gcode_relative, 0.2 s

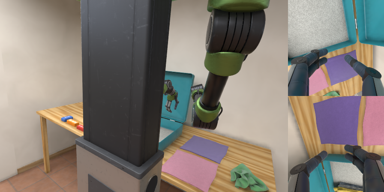R 710 -16 261, 26 1 -97, -97 2 -26, 40, tips 0 -29 146, 12 28 147, -12 28 147. L 707 193 262, 26 1 -97, 91 -33 24, 40, tips 0 29 146, 12 -28 147, -12 -28 146. Base. Camera -440 -298 636, 81 54 -23, 57 -82 6

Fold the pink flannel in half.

T1 G91 G1 X0.0 Y0.0 Z0.0 A0.0 B0.0 C0.0 S40.3
T2 G91 G1 X0.0 Y0.0 Z0.0 A0.0 B0.0 C0.0 S39.9
M100 (base) -3.1 -47.0 0.0
